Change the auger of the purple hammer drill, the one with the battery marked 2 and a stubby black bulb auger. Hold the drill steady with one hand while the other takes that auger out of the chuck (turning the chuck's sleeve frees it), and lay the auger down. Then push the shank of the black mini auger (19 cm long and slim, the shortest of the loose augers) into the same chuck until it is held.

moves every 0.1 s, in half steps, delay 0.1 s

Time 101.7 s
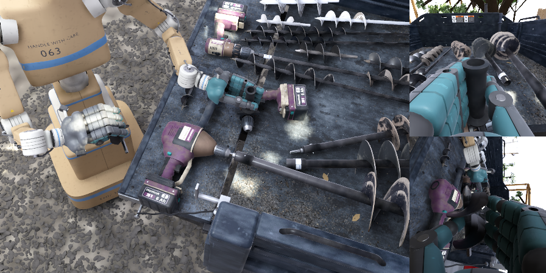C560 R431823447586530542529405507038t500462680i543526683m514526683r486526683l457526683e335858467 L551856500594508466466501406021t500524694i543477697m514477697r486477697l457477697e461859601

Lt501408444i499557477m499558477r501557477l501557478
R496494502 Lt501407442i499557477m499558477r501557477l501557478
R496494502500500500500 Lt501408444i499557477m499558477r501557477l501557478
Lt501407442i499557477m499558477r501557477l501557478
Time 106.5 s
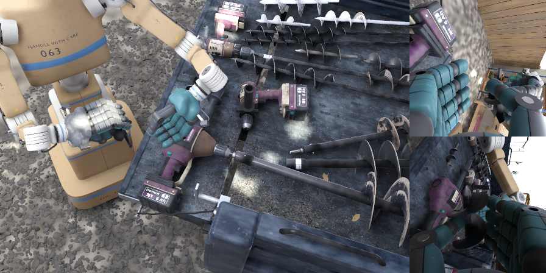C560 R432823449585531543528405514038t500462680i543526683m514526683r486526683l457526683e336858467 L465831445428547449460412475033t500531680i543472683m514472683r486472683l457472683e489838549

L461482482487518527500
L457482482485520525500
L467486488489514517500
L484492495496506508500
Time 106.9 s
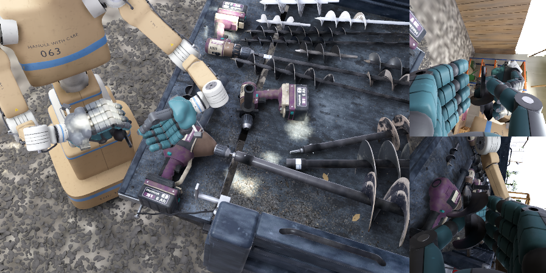C560 R432823449585531543528405514038t500462680i543526683m514526683r486526683l457526683e336858467 L457827441414525456477403489033t500531680i543472683m514472683r486472683l457472683e483842541

hold
hold
hold
hold
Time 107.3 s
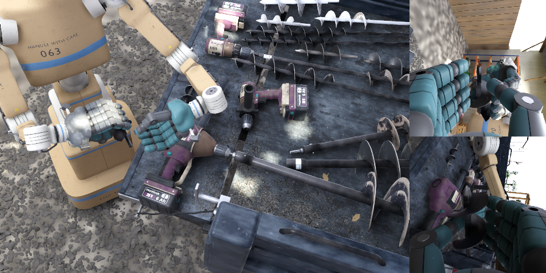C560 R432823449585531543527405514038t500462680i543526683m514526683r486526683l457526683e336858467 L455826441412521458481402492033t500531680i543472683m514472683r486472683l457472683e482842539

hold
L496498502
hold
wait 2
L480498491
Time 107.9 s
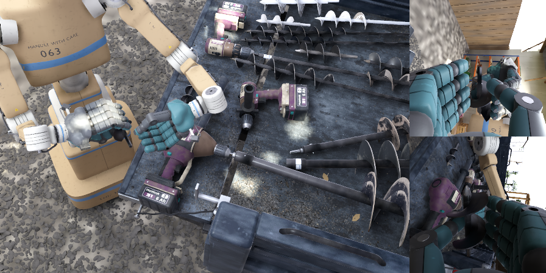C560 R432823449585531543527405514038t500462680i543526683m514526683r486526683l457526683e336858467 L455826441412521458481402492033t500531680i543472683m514472683r486472683l457472683e482842539

L463500482
L455502482
L461504484
L471504488
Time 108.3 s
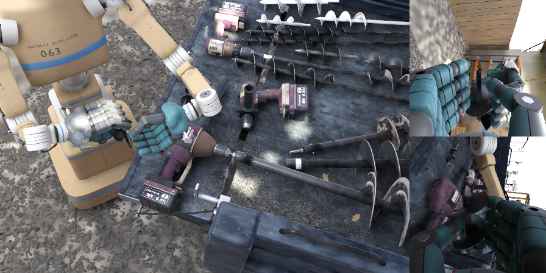C560 R432823449585531543527405514038t500462680i543526683m514526683r486526683l457526683e336858467 L449827437412521458481402492033t500531680i543472683m514472683r486472683l457472683e478845536

L476500493
L484500497
L490498499
hold
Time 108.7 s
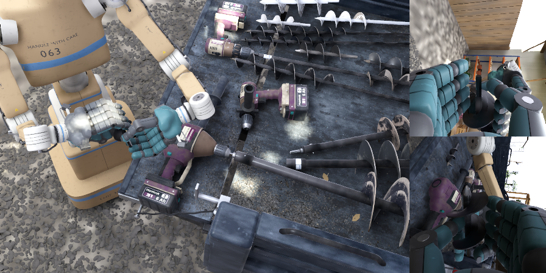C560 R432823449585531543527405514038t500462680i543526683m514526683r486526683l457526683e337858467 L444829435412521458481402492033t500531680i543472683m514472683r486472683l457472683e475847534

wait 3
Lt500497500i500502500m500502500r500502500l500502500
Lt500495500i500504500m500504500r500504500l500504500
Ri500490497 Lt500495500i500504500m500504500r500504500l500504500
Lt500495500i500504500m500504500r500504500l500504500
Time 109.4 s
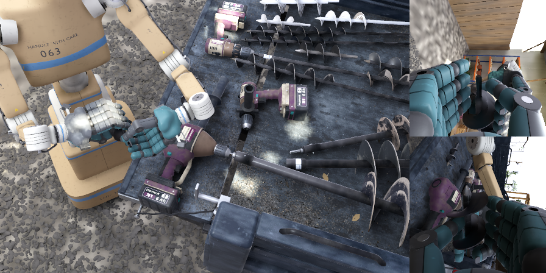C560 R432823449585531543527405514038t500462680i543526683m514526683r486526683l457526683e336858467 L444829435412521458481402492027t500528680i543475683m514475683r486475683l457475683e475847534

Lt500495500i500504500m500504500r500504500l500504500
Lt500495500i500504500m500504500r500504500l500504500
Lt500495500i500504500m500504500r500504500l500504500
Lt500495500i500504500m500504500r500504500l500504500
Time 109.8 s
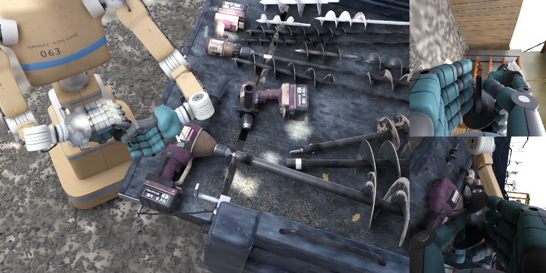C560 R432823449585531543527405514038t500462680i543526683m514526683r486526683l457526683e336858467 L444829435412521458481402492017t500523680i543480683m514480683r486480683l457480683e475847534

Lt500495500i500504500m500504500r500504500l500504500
Lt500499500i500504500m500504500r500504500l500504500
Lt500501500i500504500m500504500r500504500l500504500
Li500504500m500504500r500504500l500504500
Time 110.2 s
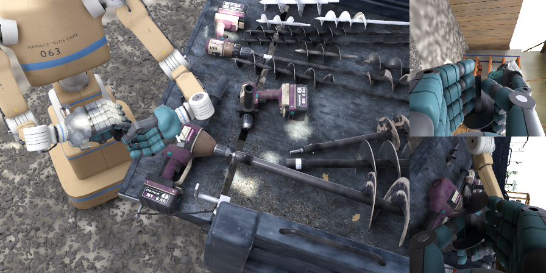C560 R432823449585531543528405514038t500462680i543526683m514526683r486526683l457526683e336858467 L444829435412521458480402492011t500521681i543485683m514485683r486485683l457485683e475847534

Li500504500m500504500r500504500l500499500
Li500505500m500505500r500505500
Li500505500m500505500r500505500
Li500505500m500505500r500505500
Li500505500m500505500r500505500
Lt500495498i500502499m500502499r500502499l500502499
Lt500488496i500505498m500505498r500505498l500505498
Lt500481493i500508497m500508497r500508497l500507497
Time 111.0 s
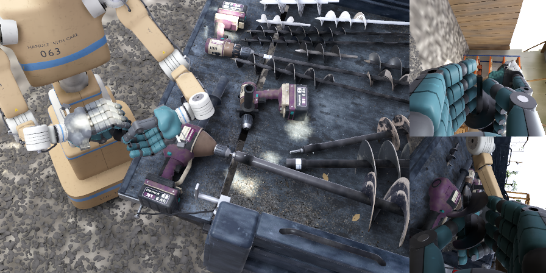C560 R432823449585531543527405514038t500462680i543526683m514526683r486526683l457526683e336858467 L444829435412521458480402492008t500521680i543488684m514488684r486488684l457488684e475847534

Lt500481491i500508496m500508496r500508496l500508496
Lt500482492i500509496m500509496r500509496l500509496
Lt500483493
Lm500510496
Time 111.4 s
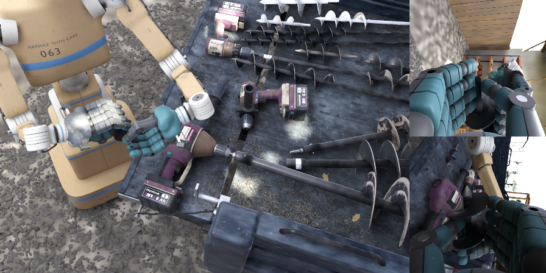C560 R432823449585531543528405514039t500461680i543526683m514526683r486526683l457526683e336858467 L444829435412521458480402493005t500518679i543488683m514488683r486488683l457488683e475847534

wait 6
Rt500509498i500495498m500496499r500496499l500496499
Rt500499500i500499500m500499500r500499500l500499500
Ri500501500m500501500r500501500l500501500
Rt500499500i500502500m500502500r500502500l500502500
Rt500498500i500502500m500502500r500503500l500502500
Rt500497500i500503500m500503500r500503500l500503500
Rt500491500i500511500m500512500r500511500l500512500 L498494500
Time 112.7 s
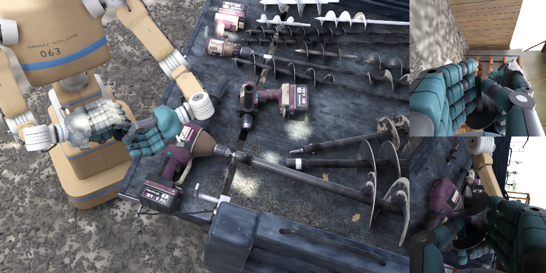C560 R432823449585531543528405514043t500460680i543528684m514528684r486528684l457528684e336858467 L444829435412521458480402493004t500518679i543488683m514488683r486488683l457488683e475847534

Rt500489501i500513500m500512500r500515500l500512500
Rt500489501r500510500
Rt500491501
Rt500496500
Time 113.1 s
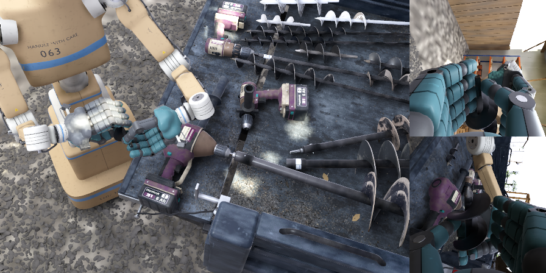C560 R432823449585531543527405514065t500450681i543541684m514541684r486541684l457541684e337858467 L444828435412521458480402492004t500518679i543488683m514488683r486488683l457488683e475847534

Rt500501500
Rt500504500
Rt500506500 Lt500485494r500510496l500510496
Rt500506500
hold
